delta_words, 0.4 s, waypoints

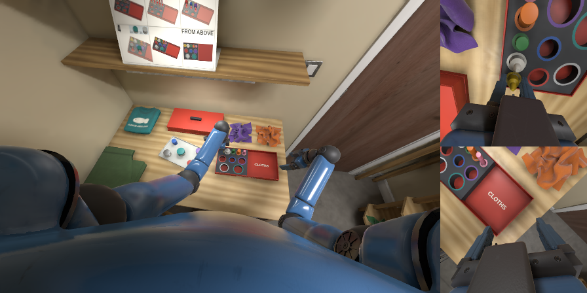R 368 729 335, -31 91 29, 68 0 73, 94. L 9 814 454, 0 100 0, -14 0 -99, 31. Base. Camera 856, 0 86 51, 100 0 0

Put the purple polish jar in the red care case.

R right 0 L left 6 up 44 ccw 4 open 3 B500500500
